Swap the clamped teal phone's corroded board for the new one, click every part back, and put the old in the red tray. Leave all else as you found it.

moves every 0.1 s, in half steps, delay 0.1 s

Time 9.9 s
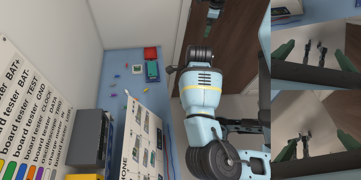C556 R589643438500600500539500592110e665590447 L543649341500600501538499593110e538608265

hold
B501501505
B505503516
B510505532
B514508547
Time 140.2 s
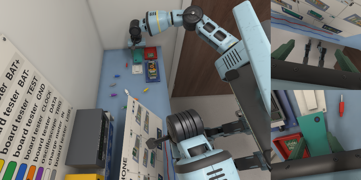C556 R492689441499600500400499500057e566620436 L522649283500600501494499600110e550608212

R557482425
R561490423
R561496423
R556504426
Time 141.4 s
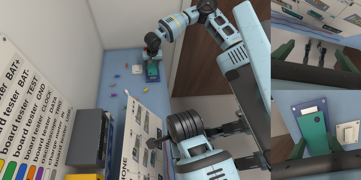C556 R511691415500600500400500500057e580618443 L522649283500600501494499600110e550608212

R500504500500498500500
R500508500500496500500
R500510500500496500500
hold
R500504500500506500500
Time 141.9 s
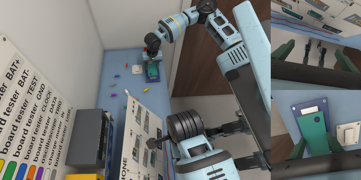C556 R511693415500600500400500498057e580618443 L522649283500600501494499600110e550608212

R500504500500510500500
R500506500500506500500
R500508500500498500500
R500516500
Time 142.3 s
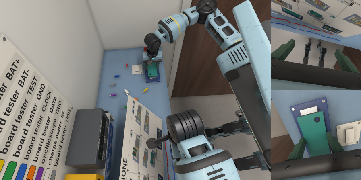C556 R511693415500600500400500501057e580618443 L522649283500600501494499600110e550608212

R500524500500498500500
R500516500
R501508503
R500504500
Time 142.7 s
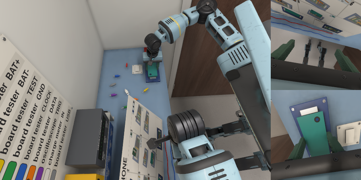C556 R511693415500600500400500500057e580618443 L522649283500600501494499600110e550608212

hold
hold
R499500502
R499496502
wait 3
R500498500500500500510
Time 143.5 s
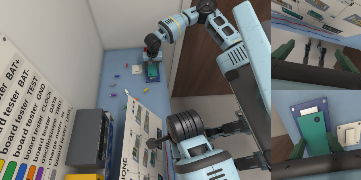C556 R511693415500600500400500500057e580618443 L522649283500600501494499600110e550608212

R500498500500500500509
R500500500
hold
hold
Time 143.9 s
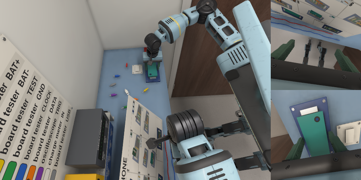C556 R511693415500600500400500500066e580618443 L522649283500600501494499600110e550608212

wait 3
R500488500
R502472501
R503446499
R509424497
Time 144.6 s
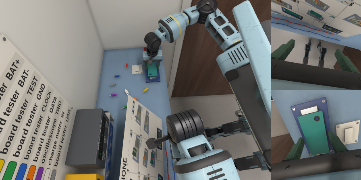C556 R511687415500600500400500500066e581617444 L522649283500600501494499600110e550608212

R523414494e528492509
R538420494e533498512
R546440492e535508516
R547460490
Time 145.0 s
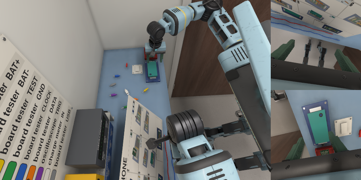C556 R518671413499600500400499500066e588616446 L522649283500600501494499600110e550608212

R532482495
hold
hold
hold
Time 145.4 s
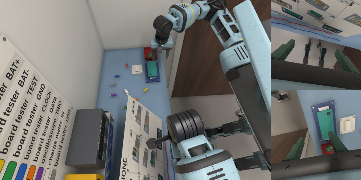C556 R522668413500600500400500500066e591618447 L522649283500600501494499600110e550608212

hold
hold
hold
hold
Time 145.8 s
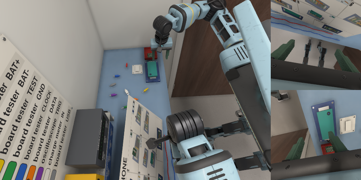C556 R522668413500600500400500500066e591618447 L522649283500600501494499600110e550608212

hold
hold
hold
hold
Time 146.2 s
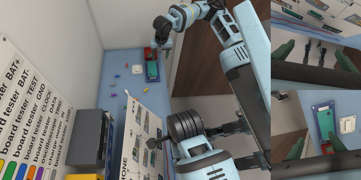C556 R522668413500600500400500500066e591618447 L522649283500600501494499600110e550608212

done
